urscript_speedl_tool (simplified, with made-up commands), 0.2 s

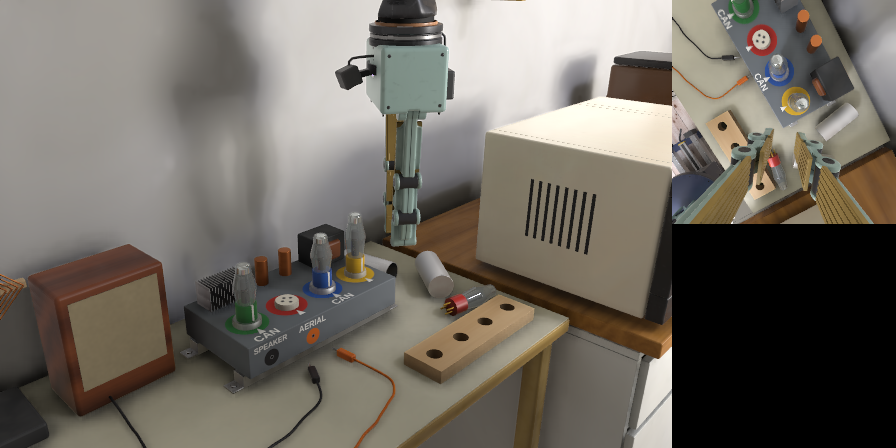R 84 326 803, 0 100 1, -11 -1 99, 35. Base. Camera 469, 0 38 93, 100 1 0

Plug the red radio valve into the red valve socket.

speedl(in_tool([-0.102, -0.026, 0.091, 0.02, -0.03, -0.67]), a=5)
rq_move(205)
set_base([0.000, 0.000, 0.00])
